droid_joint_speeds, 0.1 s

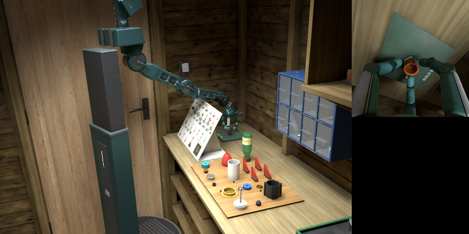R joints 13 52 22 -16 -35 -157, 666 -156 852, 1 -1 -100, -89 45 -2, 44, tips 0 -30 152, 27 15 153, -26 15 153. Torso joints 734. Base. Camera -850 -1470 1627, 60 74 -32, 76 -64 -5

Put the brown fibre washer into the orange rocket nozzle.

[0.00, 0.13, -0.39, -0.10, 0.24, 0.13, 0.70, 0.000, 0.000, 0.000, 0.000, 0.000, 0.000, 0.000, 0.000, 0.000, 0.062, 0.000, 0.000, 0.00]
